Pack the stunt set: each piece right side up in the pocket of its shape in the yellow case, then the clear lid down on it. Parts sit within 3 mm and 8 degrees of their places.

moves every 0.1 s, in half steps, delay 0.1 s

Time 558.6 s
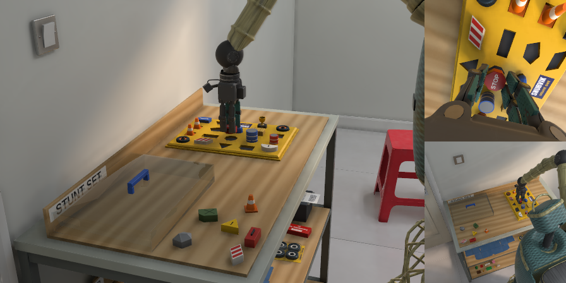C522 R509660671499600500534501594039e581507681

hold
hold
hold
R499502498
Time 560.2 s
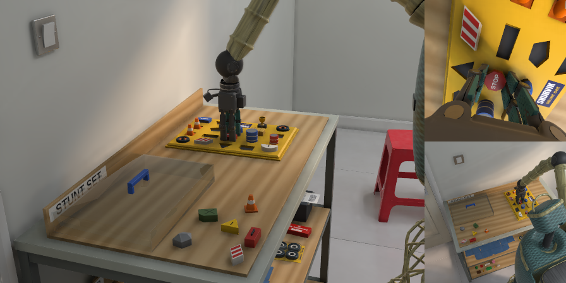C522 R509667671500600500534500594039e577510680

hold
R500500500500500500510
R500500500500500500507
hold
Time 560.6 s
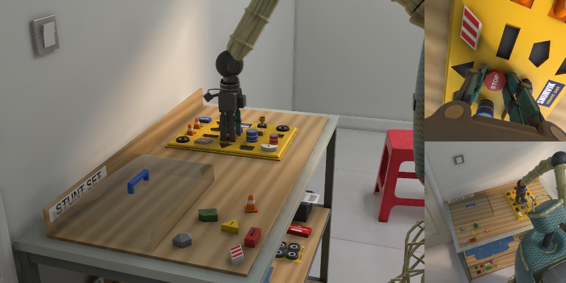C522 R509667671500600500534500594047e577510680

hold
R499494498
R499472498
R501448490e527470502
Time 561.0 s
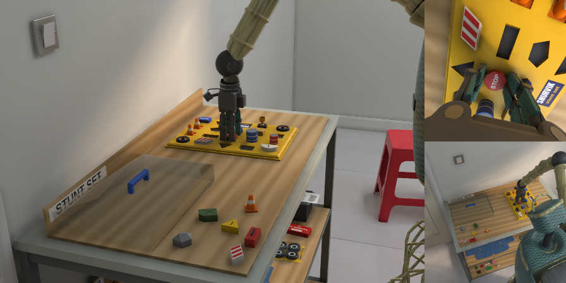C522 R508664671500600500534500594046e578509680

R506442449e521458477
R508450408500500500486e504454446
R509468382e488460425
R511482373e480470416
